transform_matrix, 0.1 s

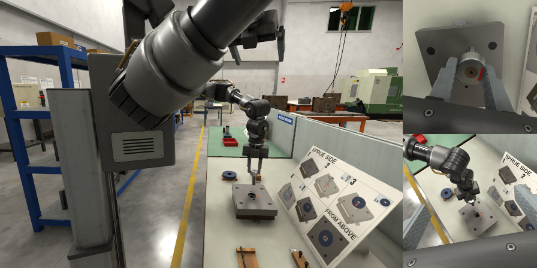R 385 -135 606, 60 55 -58, 68 -73 1, 110. L 530 59 155, 0 0 -100, 79 -61 0, 33. Base. Camera 68 -622 515, 28 93 -23, 96 -29 0
right matrix: 0.415 0.682 0.601 0.385 0.403 -0.731 0.551 -0.135 0.815 0.014 -0.579 0.606; gripper: 0.110
left matrix: 0.613 0.790 -0.005 0.530 0.790 -0.613 -0.004 0.059 -0.006 -0.001 -1.000 0.155; gripper: 0.033
base: 0.000 0.000 0.000

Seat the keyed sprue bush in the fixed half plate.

right matrix: 0.414 0.682 0.603 0.385 0.403 -0.731 0.551 -0.136 0.816 0.015 -0.578 0.607
left matrix: 0.411 0.912 -0.004 0.503 0.912 -0.411 -0.005 0.025 -0.006 -0.001 -1.000 0.150; gripper: 0.020
